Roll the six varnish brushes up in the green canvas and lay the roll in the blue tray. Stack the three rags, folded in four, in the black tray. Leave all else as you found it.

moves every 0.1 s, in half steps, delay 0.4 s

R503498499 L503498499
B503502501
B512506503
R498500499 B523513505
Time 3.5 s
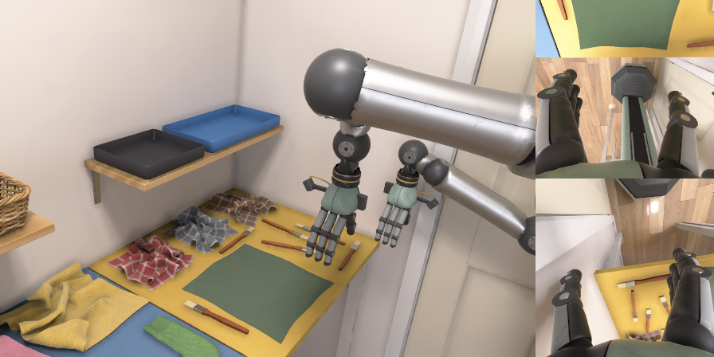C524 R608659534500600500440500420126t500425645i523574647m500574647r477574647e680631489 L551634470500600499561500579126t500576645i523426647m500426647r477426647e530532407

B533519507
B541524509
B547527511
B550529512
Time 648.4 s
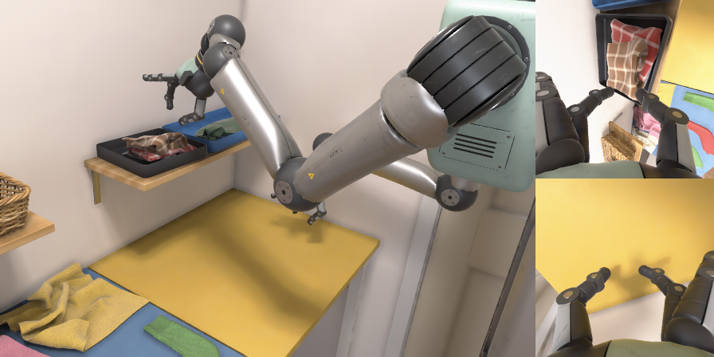C524 R541659546484598513425479563041t500470645i523603629m500528646r477603629e626610498 L456576509451581532566559453030t500525645i523400631m500477647r477397629e525585438

Le499496506
Le503492515
Le504488518
Le504488518
R501494498t500498500m500502500 L500498496502500501500t500503500m500497500e503490515
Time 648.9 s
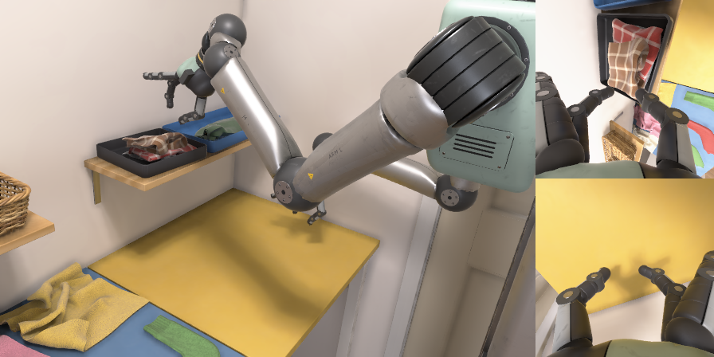C524 R541659546484598513425479563041t500470645i523603629m500528646r477603629e626610498 L456575509451581532566559452030t500525645i523400631m500477647r477397629e525585439

R499482497502500501500 L499498493504500502500t500506500m500494500e501496507
R496464495504498505500 L496498491504502505500t500507500m500493500
R491444495507498508500 L493500487510504507500
R488426493510498512500 L489498483513504509500
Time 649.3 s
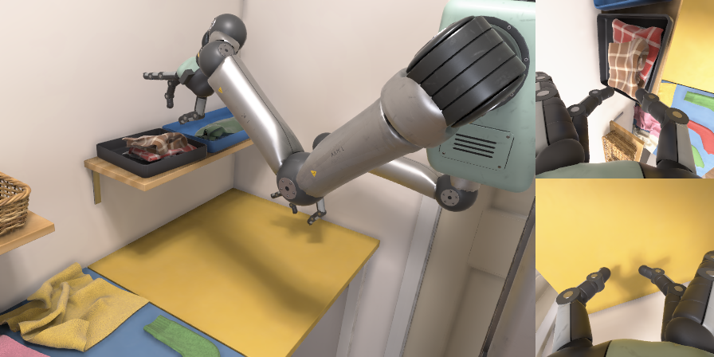C524 R541659546484598513425479563041t500470645i523603629m500528646r477603629e626610498 L456575509451581532565559453030t500525645i523400631m500477647r477397629e527583443

R488418493510496512500e473498474 L486498479516506513500
R485416494510496510500e465496472 L485500476518508517500
R483414493510496510500 L485502476519508515500
R483416493510498512500 L484500478519508512500
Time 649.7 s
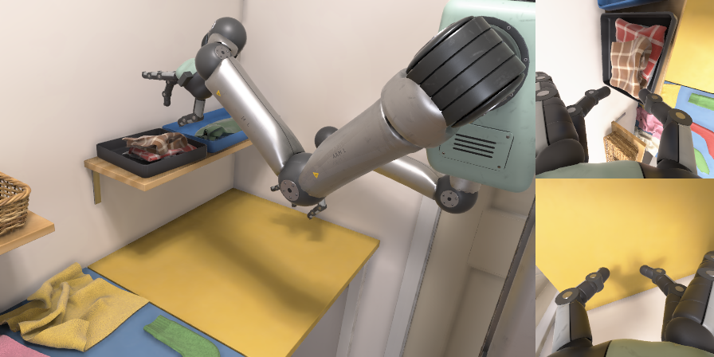C524 R539650546479596517426473561044t500468645i523603629m500530646r477603629e625610494 L454575507448577538562564455043t500531645i523400631m500470647r477397629e527586439

R480416494511498513500 L485500481518510509500
R479418493511498513500 L488500485516514504500
R474418493510500512500e477496513 L489500487513516498500e510502512
R470418493509500514500e477496522 L490502490511516492500e509488539
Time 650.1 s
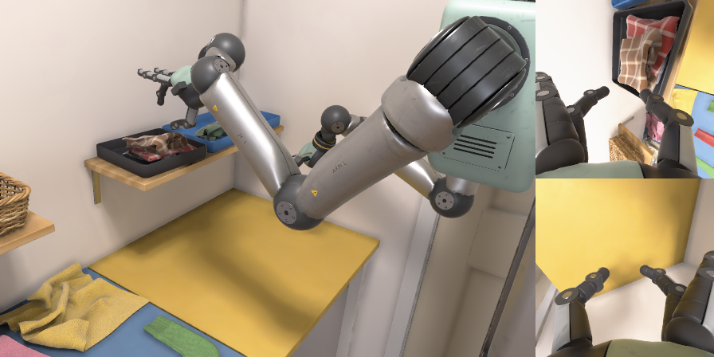C524 R535631545470592523427462557044t500468645i523603629m500530646r477603629e618609487 L450575503442565550552576461045t500532645i523400631m500469647r477397629e523592424

R470420493510500515500e472496523 L489502492512518490500e483478527
R469420490511500513500e465494522 L488500493510520490500e437474465
R468420488511500513500 L488502489508520489500e413472416
R466418487510500512500 L487504482509520487500e428472419
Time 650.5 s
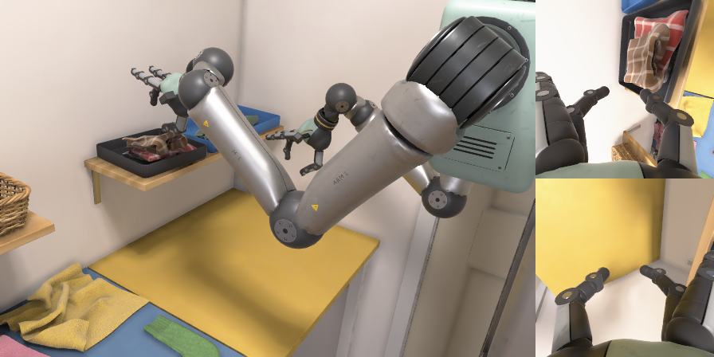C524 R529612543461587530431451553044t500468645i523603629m500530646r477603629e613608489 L447576500447558562547581465045t500532645i523400631m500469647r477397629e524592425

R465422486508500511500 L490504485510522485500e449474443
R457428486506498510500e454482536 L491502491509522487500e457472457
R447442488503498506500e456478549 L490502493509520487500e462470462
R439454486499500502500e445472543 L491500495508518484500e462466464
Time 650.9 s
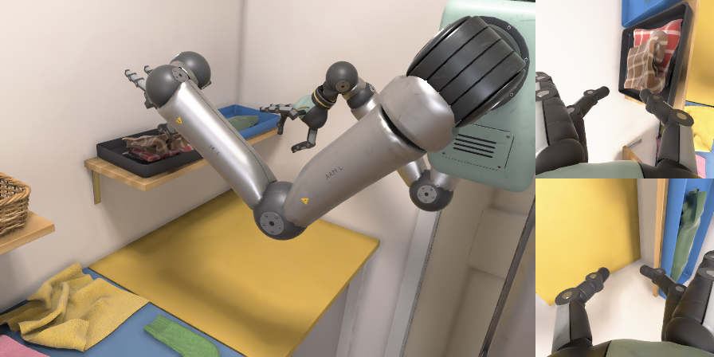C524 R522595542452580537437440548044t500468645i523603629m500530646r477603629e605606493 L445577499462557573549579463045t500532645i523400631m500469647r477397629e511587413

R431460481496498500500 L491502495505514482500e459460467
R425464476494498499500 L492502494501512480500e457454470
R425468474495498497500e439460526 L495500493500510479500e459450476
R429474476495498497500e446460530 L497500494498510478500e458444480
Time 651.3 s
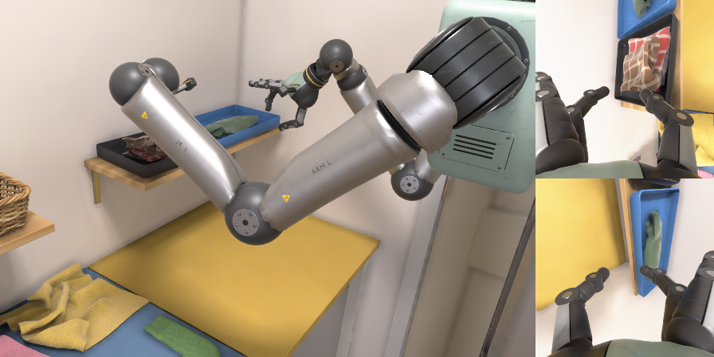C524 R511581539448576539440435546044t500468645i523603629m500530646r477603629e594601501 L442578497480554581551577461045t500532645i523400631m500469647r477397629e502581404

R436484480493498496500e451460519 L497500496496510478500e460440486
R438492481490496497500 L496500498496510478500e461434493
R440502482488496496500 L496502498496508478500e464434499
R441508480489496494500 L497502496496508478500e466432505
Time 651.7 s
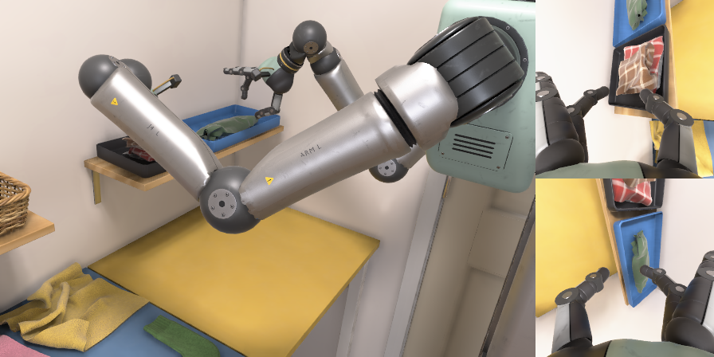C524 R494574533449578536438438548044t500468645i523603629m500530646r477603629e580593506 L440579496496556583559568457045t500532645i523400631m500469647r477397629e493571398

R441508478491496495500 L497502496496508478500e468428513
R445508480491498495500 L499502497496508478500e474426523
R449506482491498495500 L501500498497508480500e480428530
R457506486491498495500 L499498497498506487500
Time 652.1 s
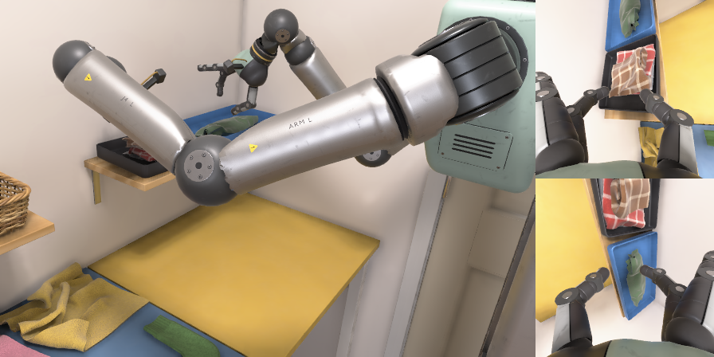C524 R479574529452583529434445551044t500468645i523603629m500530646r477603629e570585506 L439580495511557581567556451045t500532645i523400631m500469647r477397629e486557396

R473502490494498499500 L501498498498502492500e491458525
R488500493497498501500 L504498500498502495500
R497498496
R503498499
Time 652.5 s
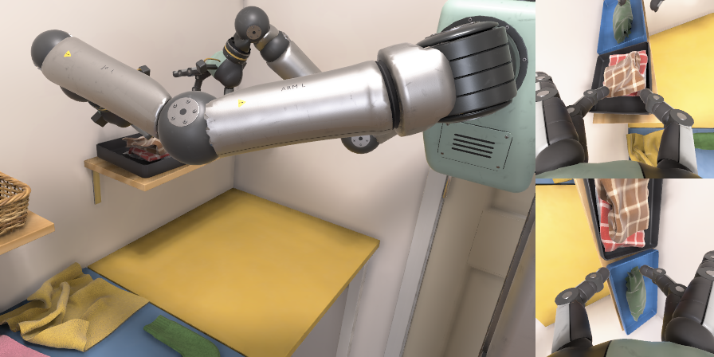C524 R468576525456587523431451553044t500468645i523603629m500530646r477603629e565578506 L438580495524556579572544446045t500532645i523400631m500469647r477397629e482546399

hold
hold
hold
hold
